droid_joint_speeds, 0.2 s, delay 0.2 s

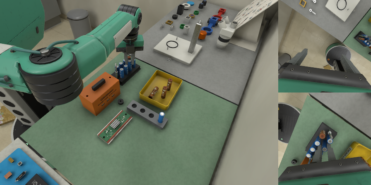R joints 93 8 -97 90 -87 83 -27, 543 78 74, -1 0 -100, 95 32 -1, 17. L joints 120 70 -94 109 109 -109 42, 479 403 305, 0 0 -100, 0 -100 0, 110. Torso joints 528. Camera 686 -494 582, -10 62 -78, 98 19 3

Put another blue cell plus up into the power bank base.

[0.00, -0.01, 0.00, -0.01, 0.00, 0.00, 0.00, 0.92, 0.00, 0.00, 0.00, 0.00, 0.00, 0.00, 0.00, 0.00, -0.001]
